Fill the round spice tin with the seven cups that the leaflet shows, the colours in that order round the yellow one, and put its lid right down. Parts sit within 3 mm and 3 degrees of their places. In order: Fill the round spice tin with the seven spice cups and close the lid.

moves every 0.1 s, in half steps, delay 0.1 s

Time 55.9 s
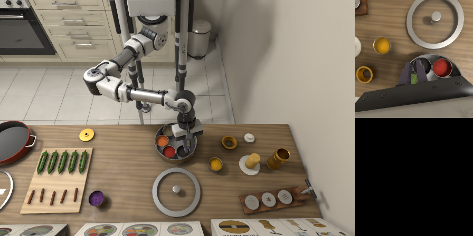C556 R522700344512593466406500467014e433655393

R594502474501484502500e583490462
R582508478501486502500
R563512483500490500500
R538514490500494500500
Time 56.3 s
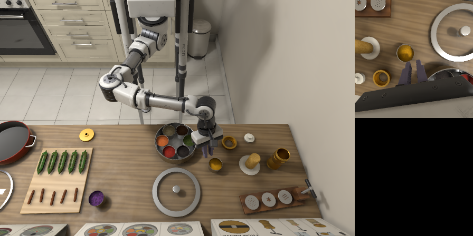C556 R540701339515594469410500457014e448655386

R516512495
R506506498
hold
hold
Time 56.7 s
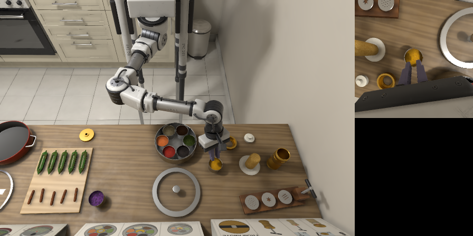C556 R543703338515594469410500455014e450656386

hold
R502512493
R507522487
R509534483
R508534484
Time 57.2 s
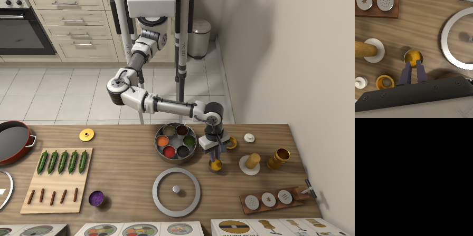C556 R544706336515594469410500456014e452658385

R505530491
R503520495500498500517
R502510499
R500504500
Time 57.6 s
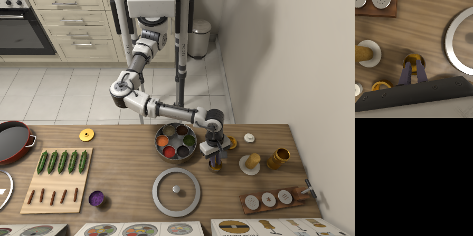C556 R545711334515594469411500455014e453660385

R500502500
hold
hold
hold
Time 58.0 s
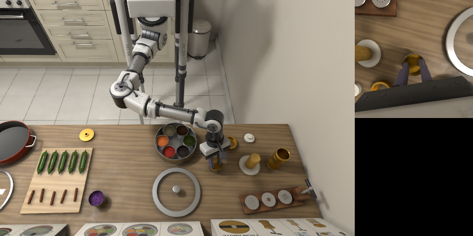C556 R545711334516594469411500455027e453661385

hold
R500490500
R500476500
R500450500500502500500
R492430503e494456502
R470424516500506500500
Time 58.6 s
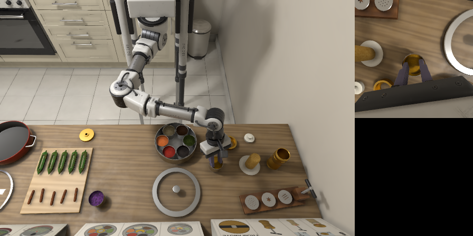C556 R545705334515594469410500455027e453656385

R444434532500510500500
R424456545500514500500
R413474551500514500500
R408490555500514500500
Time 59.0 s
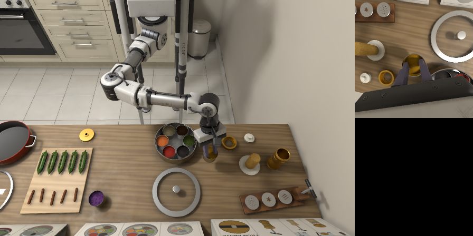C556 R533693341513594468408500462027e440651390

R408498555500516500500e415498544
R408502555500516500500e413498551
R410506554500514500500e418500555
R421512548503510500500
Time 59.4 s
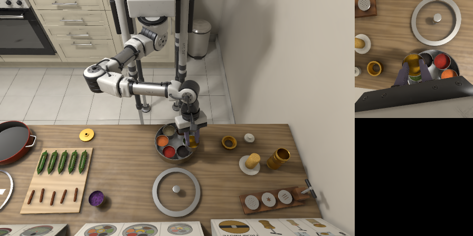C556 R515693353510593466404500472027e423651400

R436518538503508500500
R459520525
R478518515500504500500
R492510506
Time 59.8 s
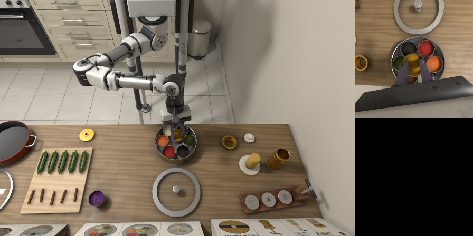C556 R504696360508594466403500476027e414654407

R497504502
hold
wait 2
R500502500
R501506502
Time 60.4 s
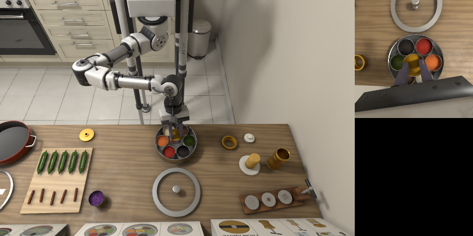C556 R503697360508594466403500477027e414654407

R500510503
R500512500
R500512500
R500512500
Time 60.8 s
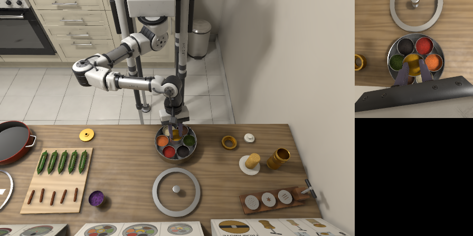C556 R503699360508594466403500477027e414655407

R500512500
R500512500
R500512500
R501512502
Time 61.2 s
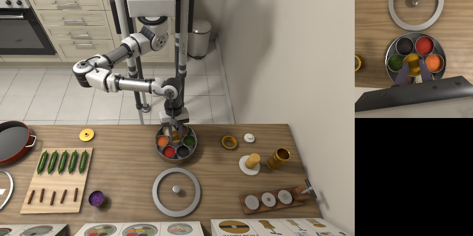C556 R503702360508594466403500477027e414657407

R500512500
R500512500
R500512500
R500512500
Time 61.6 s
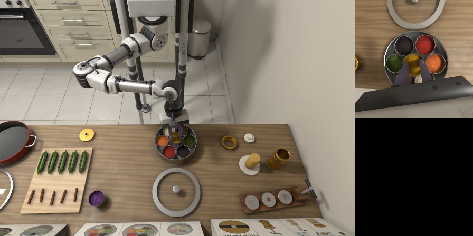C556 R503704360508594466403500477027e414658407

R500510500
R498512501
R498512501
R500512500
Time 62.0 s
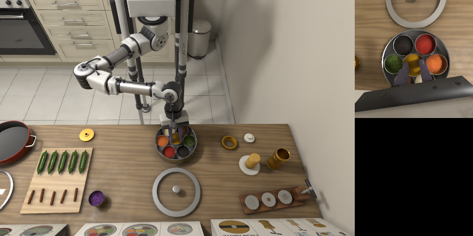C556 R503707361508594466403500477028e413659408

R500512500
R501512502
R500512500
R500512500
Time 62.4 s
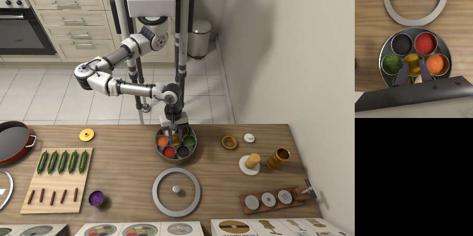C556 R503709361508594466403500477028e413661408

R500510500
hold
R500502500
hold
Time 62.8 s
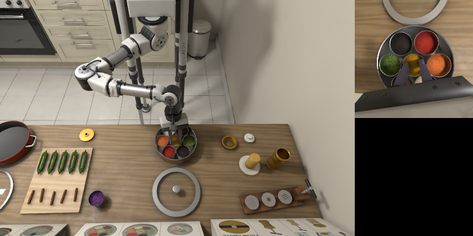C556 R503711361508594466403500477028e413662408

hold
R500502500500500500490
R500502500500500500490
R500502500500500500490
hold
R500500500500500500490
R500498500500500500496
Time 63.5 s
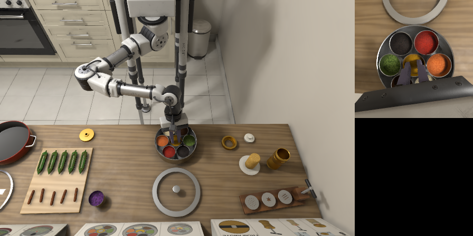C556 R503711361508594466403500477018e413662408

R500496500
R500486500
R499470496
R501452479e508468491
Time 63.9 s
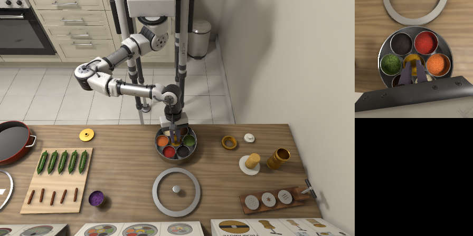C556 R503708360508594466403500477014e413660408

R502446455500502500500
R503464421
R502486396500504500538
R502500383498504501500
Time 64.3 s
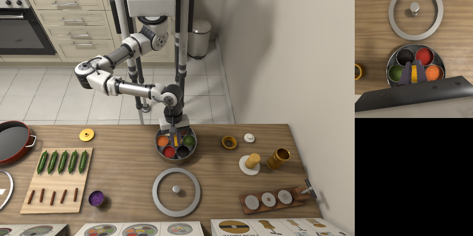C556 R503700346508594466402500479028e418656403

R502502381498504501500
R502504381498504501500e554494462
R503506385498504501500e554496465
R503510398497504500500e552502466
